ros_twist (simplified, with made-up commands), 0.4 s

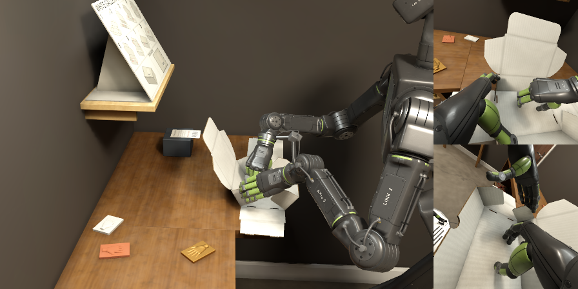R 447 -54 817, 1 0 -100, 12 99 0, 51, tips 16 13 124, 24 82 125, 6 76 125, -10 42 59, -22 41 54. L 410 44 882, 13 -72 -68, -92 -35 19, 96, tips 15 36 107, 22 -130 106, 4 -130 108, -13 -131 105, -30 -123 86. Base. Camera 205 1295 1593, 26 -87 -42, -95 -30 3

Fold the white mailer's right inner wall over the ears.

right_twist: {linear: {x: -0.001, y: 0.000, z: 0.000}, angular: {x: 0.00, y: 0.00, z: 0.00}}
right_gripper: {position: 0.037}
right_thumb: {thumb_x: 0.000, thumb_y: 0.000, thumb_z: 0.000}
right_index: {index_x: 0.000, index_y: 0.000, index_z: 0.000}
right_middle: {middle_x: 0.000, middle_y: 0.003, middle_z: 0.000}
right_ring: {ring_x: 0.000, ring_y: -0.003, ring_z: 0.003}
right_little: {little_x: 0.000, little_y: 0.000, little_z: 0.000}
left_twist: {linear: {x: -0.078, y: 0.007, z: -0.041}, angular: {x: 0.02, y: -0.17, z: -0.23}}
left_gripper: {position: 0.096}
left_thumb: {thumb_x: 0.000, thumb_y: 0.000, thumb_z: 0.000}
left_index: {index_x: 0.000, index_y: 0.000, index_z: 0.000}
left_middle: {middle_x: 0.000, middle_y: 0.000, middle_z: 0.000}
left_ring: {ring_x: 0.000, ring_y: 0.000, ring_z: 0.000}
left_little: {little_x: 0.000, little_y: 0.000, little_z: 0.000}
cmd_vel: {linear: {x: 0.000, y: 0.000}, angular: {z: 0.000}}
